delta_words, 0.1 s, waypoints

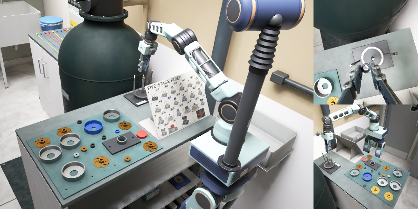R -25 742 1533, -16 97 17, 76 1 65, 22. Base. Camera 974, 5 55 84, 100 -8 0

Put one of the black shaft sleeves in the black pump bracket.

R down 1 near 1 tipaway 0 close 10 B507480496
